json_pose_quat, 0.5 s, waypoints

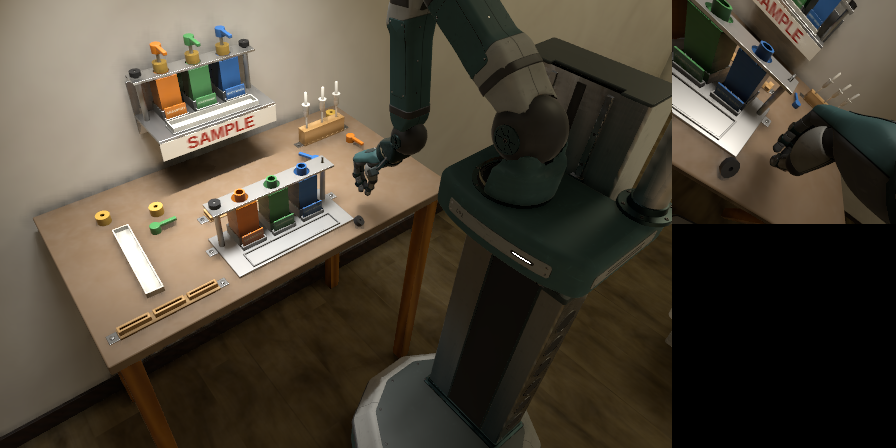R 57 -379 918, 0 0 -100, -5 -100 0, 4, tips 15 38 125, 21 56 125, 4 56 125. Base. Camera 738 371 1720, -46 -58 -67, -79 61 2
{"arm": {"position": [0.057, -0.379, 0.918], "rotation": [0.001, -1.000, 0.024, 0.000], "gripper": 0.004, "thumb": [0.015, 0.038, 0.125], "index": [0.021, 0.056, 0.125], "middle": [0.004, 0.056, 0.125]}, "base": [0.000, 0.000, 0.000]}

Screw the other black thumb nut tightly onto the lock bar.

{"arm": {"position": [0.061, -0.376, 0.917], "rotation": [-0.012, -0.997, 0.063, -0.029], "gripper": 0.043, "thumb": [0.015, 0.017, 0.125], "index": [0.021, 0.077, 0.125], "middle": [0.004, 0.076, 0.125]}, "base": [0.000, 0.000, 0.001]}
